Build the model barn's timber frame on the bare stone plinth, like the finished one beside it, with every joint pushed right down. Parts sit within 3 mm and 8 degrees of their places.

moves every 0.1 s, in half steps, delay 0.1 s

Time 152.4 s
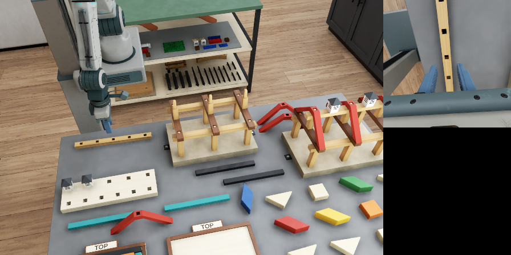C546 R414721457502600500516500401036e414586501

R502552502
R502570502
R502572502
R500560500
R500542500
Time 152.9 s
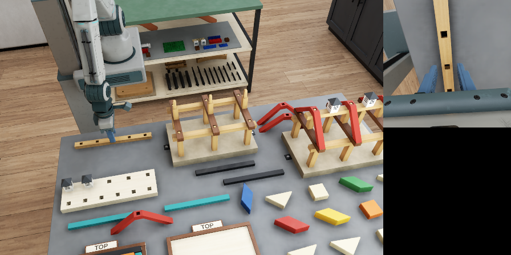C546 R414736458501600501516500401036e414594491

R500528500
R500514500
hold
hold
R500498500500500502464
hold
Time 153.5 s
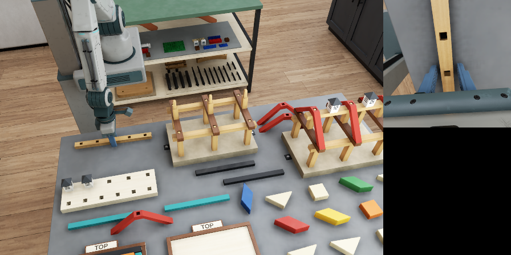C546 R414741458501600500516500401036e414599486

R502500500500500500500
hold
hold
hold
R500484500
